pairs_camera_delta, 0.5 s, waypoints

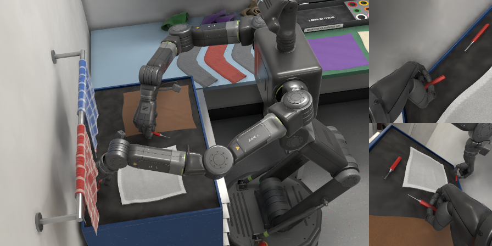R -123 41 1787, 6 70 72, -26 70 -66, 0, tips 18 35 107, 18 56 108, 7 44 64, -10 42 58, -22 41 52. L -291 214 1631, 6 69 72, 99 3 -11, 0, tips 18 -35 107, 19 -56 108, 6 -44 64, -10 -42 57, -22 -41 52. Base. Camera 2286, -6 -69 -72

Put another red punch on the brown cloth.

R: position x=-22 y=-62 z=+52 rotation rx=+1.9 ry=+24.3 rz=+24.9 thumb thumb_x=+0 thumb_y=+4 thumb_z=-2 index index_x=+0 index_y=-4 index_z=-2 middle middle_x=+0 middle_y=+0 middle_z=+0 ring ring_x=+0 ring_y=+0 ring_z=+0 little little_x=+1 little_y=-1 little_z=+1 | L: position x=+0 y=+0 z=+0 grip=+1 thumb thumb_x=+0 thumb_y=-4 thumb_z=-2 index index_x=+1 index_y=+5 index_z=-3 middle middle_x=+0 middle_y=+0 middle_z=+0 ring ring_x=+0 ring_y=+0 ring_z=+0 little little_x=+0 little_y=+0 little_z=+0 | base forward=+0 left=+0 turn_left=+0.0
